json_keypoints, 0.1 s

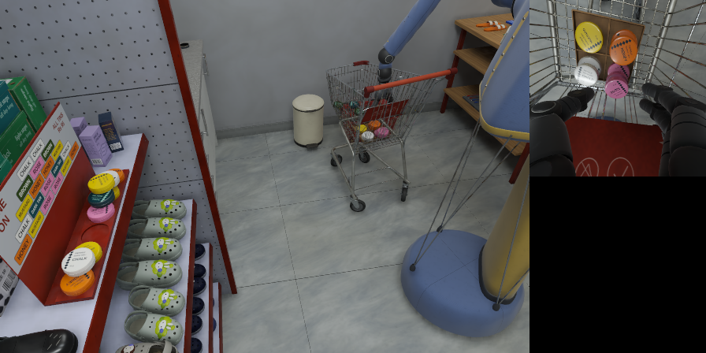R 565 -659 600, -7 4 -100, -69 -73 2, 78, tips 0 -51 176, 15 50 178, -15 50 178. Base. Camera 367 1337 1764, 35 -68 -64, -91 -40 -8
{"arm": {"points": [573.3, -664.0, 719.3, 598.7, -623.6, 598.7, 531.0, -695.0, 600.7], "thumb": [0.0, -51.2, 176.5], "index": [15.2, 49.5, 178.0], "middle": [-15.2, 50.0, 178.2]}, "base": [0.0, 0.0, 0.000]}

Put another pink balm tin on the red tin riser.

{"arm": {"points": [557.8, -653.6, 683.6, 584.2, -612.7, 563.3, 516.1, -684.3, 564.6], "thumb": [0.0, -51.4, 176.5], "index": [15.2, 49.8, 178.0], "middle": [-15.2, 50.3, 178.2]}}
